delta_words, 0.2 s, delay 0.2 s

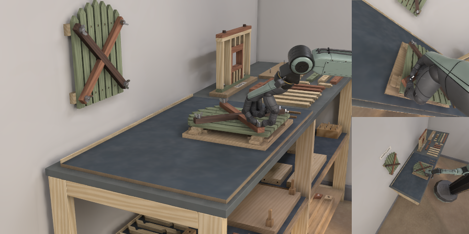R 265 504 1523, 0 100 0, -73 0 68, 7, tips 21 38 129, 24 75 131, 8 53 90, -13 48 80. Base. Camera 580, -1 29 96, 100 2 0

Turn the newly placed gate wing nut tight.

R right 1 up 1 near 2 cw 25 close 7t504503499i500498499m500500500r500500500 B500500500
